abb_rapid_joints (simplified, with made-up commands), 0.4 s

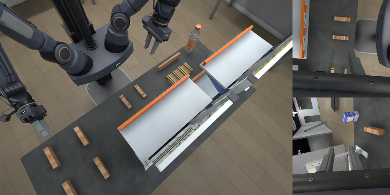R joints 58 -2 4 133 -75 -45 120, 404 -418 294, 94 0 -34, -34 0 -94, 29. L joints 51 30 95 94 149 -88 -46, 392 139 393, 2 -34 -94, -100 0 -2, 32. Torso joints 510. Base. Camera 713 -170 912, -26 26 -93, 64 77 4
T_ROB_R: MoveAbsJ [57.9,-2.2,4.2,132.7,-74.9,-45.4,119.7], v10, fine, tool0;
T_ROB_R: g_MoveTo 29.3;
T_ROB_L: MoveAbsJ [51.1,30.1,94.7,94.2,149.3,-88.0,-45.6], v10, fine, tool0;
T_ROB_L: g_MoveTo 31.9;
Set_torso [510.2];
Set_base [0.0,0.0,0.0];

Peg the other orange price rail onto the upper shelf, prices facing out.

T_ROB_R: MoveAbsJ [57.9,-2.2,4.2,132.7,-74.8,-45.4,119.6], v10, fine, tool0;
T_ROB_L: MoveAbsJ [51.7,30.1,95.2,94.3,149.6,-88.4,-45.8], v10, fine, tool0;
